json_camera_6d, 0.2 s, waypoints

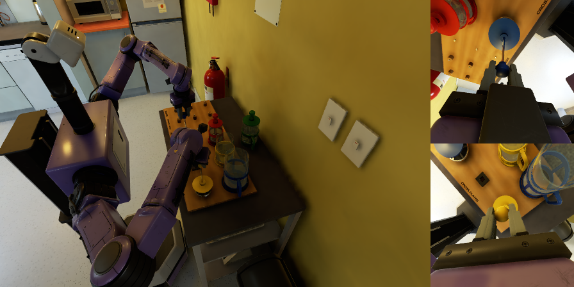R -57 72 829, 12 37 92, 97 14 -18, 26. L -142 -133 1004, -6 60 80, -84 40 -36, 26. Base. Camera 818, -3 -71 -70
{"right": {"position": [-0.057, 0.072, 0.829], "rotation": [0.193, -0.918, 0.347, 0.974, 0.137, -0.180], "gripper": 0.026}, "left": {"position": [-0.142, -0.133, 1.004], "rotation": [0.532, 0.696, -0.481, -0.845, 0.398, -0.359], "gripper": 0.026}, "base": [0.000, 0.000, 0.000]}

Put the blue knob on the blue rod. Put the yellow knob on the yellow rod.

{"right": {"position": [-0.057, 0.073, 0.830], "rotation": [0.194, -0.917, 0.349, 0.974, 0.138, -0.179], "gripper": 0.024}, "left": {"position": [-0.142, -0.131, 1.006], "rotation": [0.532, 0.697, -0.481, -0.845, 0.397, -0.359], "gripper": 0.023}, "base": [0.000, 0.000, 0.000]}
